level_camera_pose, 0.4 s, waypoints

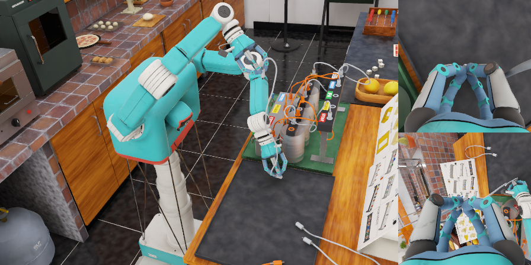R 124 617 1132, 49 70 -52, 10 55 83, 4, tips 0 -12 120, 3 0 115, 0 6 116, -16 0 121. L 194 1084 1159, 29 80 -53, -14 -51 -85, 3, tips 0 12 122, 6 0 118, 0 -5 117, -15 0 123. Base. Camera 1138, -7 59 80, 99 11 0
R531654533549570448510555583004t500500500i500500500m500500500r500500500 L549771540529580447486449415003t500500500i500500500m500500500r500500500 B500500500

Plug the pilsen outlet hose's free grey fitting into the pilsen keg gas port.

R531654533550570448510555583000t500522484i472500470m500470470r541500450 L549771540529580447486449415000t500475482i474500477m500525478r537500469
